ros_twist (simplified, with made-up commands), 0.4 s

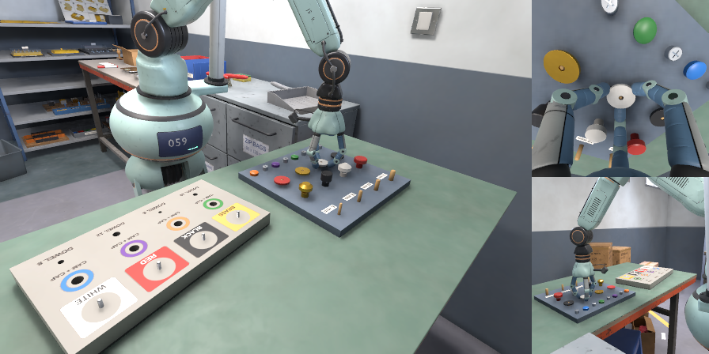R 413 266 33, 0 0 -100, -16 99 0, 33, tips 0 -24 146, 22 13 146, -21 12 146. Base. Camera 922 -316 383, -70 53 -47, 59 81 4

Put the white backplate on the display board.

twist: {linear: {x: 0.000, y: -0.008, z: 0.045}, angular: {x: 0.00, y: 0.00, z: 0.00}}
gripper: {position: 0.018}
thumb: {thumb_x: 0.000, thumb_y: 0.000, thumb_z: 0.000}
index: {index_x: 0.000, index_y: 0.000, index_z: 0.000}
middle: {middle_x: 0.000, middle_y: 0.000, middle_z: 0.000}
cmd_vel: {linear: {x: 0.000, y: 0.000}, angular: {z: 0.000}}
